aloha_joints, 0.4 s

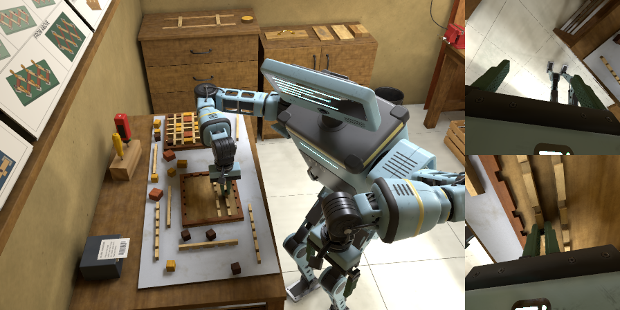R joints 123 56 -96 129 -91 87 11, 397 -225 39, 0 -1 -100, 89 -46 0, 9. L joints 1 133 39 99 127 -87 33, 477 337 252, 0 0 -100, 0 -100 0, 110. Torso joints 377. Base. Camera 956 653 1057, -44 -64 -63, -81 58 -3
[0.015, 2.324, 0.682, 1.723, 2.216, -1.516, 0.568, 1.00, 2.147, 0.969, -1.683, 2.257, -1.581, 1.510, 0.195, 0.09, 0.377, 0.000, 0.000, 0.000]

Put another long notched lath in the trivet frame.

[0.015, 2.324, 0.682, 1.723, 2.216, -1.516, 0.568, 1.00, 2.147, 0.969, -1.683, 2.257, -1.581, 1.510, 0.194, 0.22, 0.377, 0.000, 0.000, 0.000]
